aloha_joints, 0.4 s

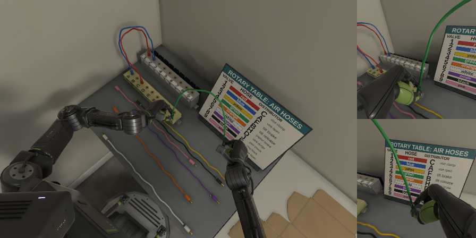R joints 93 58 -101 104 61 -39 84, 570 -194 158, 12 51 -85, 98 -21 1, 1, tips 16 36 124, 17 59 126, 6 45 63, -10 43 56, -22 42 51. L joints 55 30 -58 115 20 -89 107, 545 64 162, 34 -46 -82, -83 -55 -4, 2, tips 15 -35 124, 16 -58 126, 7 -45 63, -10 -43 56, -22 -42 51. Torso joints 457. Base. Camera 226 -204 1034, 34 24 -91, 60 -80 1
[0.968, 0.518, -1.007, 2.003, 0.353, -1.561, 1.866, 0.02, 0.015, -0.035, 0.124, 0.016, -0.058, 0.126, 0.007, -0.045, 0.063, -0.010, -0.043, 0.056, -0.022, -0.042, 0.051, 1.621, 1.010, -1.764, 1.819, 1.066, -0.686, 1.469, 0.01, 0.016, 0.036, 0.124, 0.017, 0.059, 0.126, 0.006, 0.045, 0.063, -0.010, 0.043, 0.056, -0.022, 0.042, 0.051, 0.457, 0.000, 0.000, 0.000]

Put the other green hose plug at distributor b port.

[0.967, 0.519, -1.007, 2.012, 0.352, -1.567, 1.869, 0.00, 0.018, -0.053, 0.117, 0.019, -0.040, 0.119, 0.007, -0.045, 0.063, -0.010, -0.043, 0.055, -0.021, -0.042, 0.051, 1.622, 1.016, -1.763, 1.829, 1.060, -0.690, 1.474, 0.00, 0.018, 0.053, 0.118, 0.019, 0.041, 0.119, 0.006, 0.045, 0.063, -0.010, 0.043, 0.056, -0.022, 0.042, 0.051, 0.457, 0.042, 0.011, 0.216]
